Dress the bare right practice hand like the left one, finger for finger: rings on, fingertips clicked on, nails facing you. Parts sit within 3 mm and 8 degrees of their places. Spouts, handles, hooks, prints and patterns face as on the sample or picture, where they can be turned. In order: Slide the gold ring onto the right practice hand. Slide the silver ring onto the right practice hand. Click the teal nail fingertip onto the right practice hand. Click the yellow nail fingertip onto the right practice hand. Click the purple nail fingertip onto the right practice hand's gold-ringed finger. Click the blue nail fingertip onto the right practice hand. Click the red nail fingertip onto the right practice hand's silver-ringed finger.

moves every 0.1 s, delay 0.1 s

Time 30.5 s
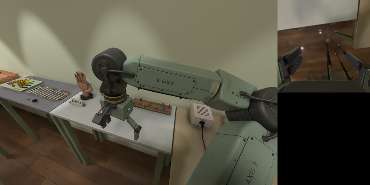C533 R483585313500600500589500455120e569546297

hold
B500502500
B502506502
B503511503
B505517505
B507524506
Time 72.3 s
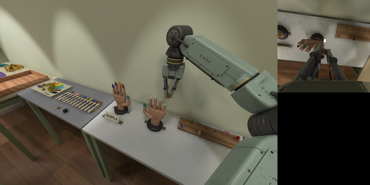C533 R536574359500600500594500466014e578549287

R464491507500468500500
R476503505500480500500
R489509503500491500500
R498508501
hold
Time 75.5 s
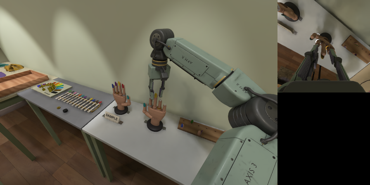C533 R521577361500600500599500513033e573551296

R500499500
R500494500
R500486500
R501474500
R506467498500502500500
R521476493500508500500
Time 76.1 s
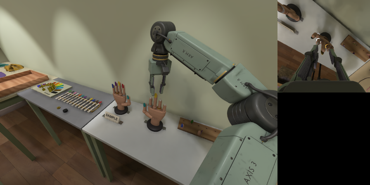C533 R522569361500600500599500513033e571548296

R538494488500513500500
R547513485500517500500
R547526485500520500500
R546534486499521500500
R545536486499522500500e523508462
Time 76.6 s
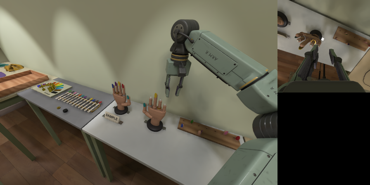C533 R541572355500600501599500486033e579549285

R544536486500521500500e518501459
R544536485500521500500e517505461
R544537486500521500500e516513467
R543536487500521500500
R543536486500521500500
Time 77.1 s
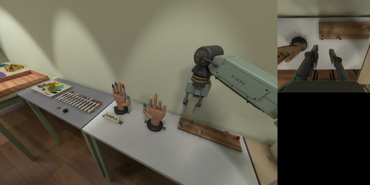C533 R561589349500600500589500454033e589554267

R542535486500520500500
R535537489500516500500
R523535493500511500500
R512528496500506499500
R506520498500503499500
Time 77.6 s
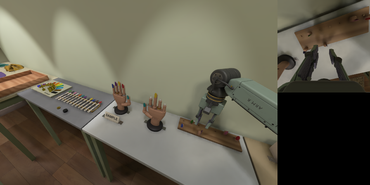C533 R580607343499600500571501429033e595563255

R501510500
hold
R499500500
hold
R500501500
R500506500
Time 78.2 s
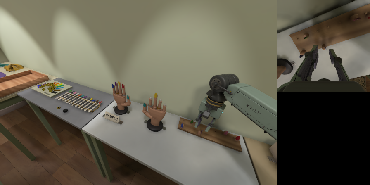C533 R581613343500600500569500427033e596565254

R500512500
R500519500
R501522500
R501520500
R500515499
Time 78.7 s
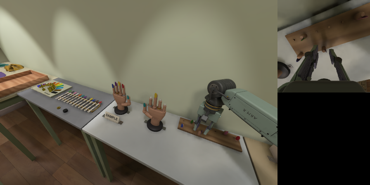C533 R582620343500600500569500427033e596569254

R500508499
hold
hold
R500500501500500500467
hold
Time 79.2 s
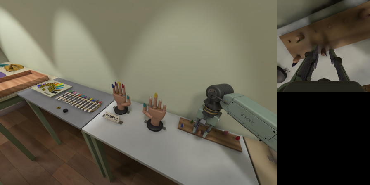C533 R582624342500600500569500428033e597571254

hold
hold
hold
hold
hold
